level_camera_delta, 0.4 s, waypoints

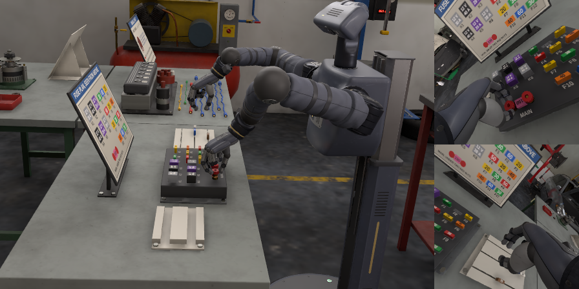R -35 571 1943, 0 100 0, -100 0 -4, 23, tips 14 28 124, 24 66 125, 6 65 125, -10 40 66, -22 39 60. L 27 670 1571, 1 100 -1, 99 -1 12, 16, tips 15 -31 124, 24 -63 125, 6 -63 125, -10 -43 56, -22 -42 51. Base. Camera 1554, 2 35 94, 100 -5 0

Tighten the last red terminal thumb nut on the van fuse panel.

R500500500500500500499t500500500i500500500m500500500r500500500l500500499 L500500500501595500485t501484495i499507498m500506497r500500500l500500500 B500500500
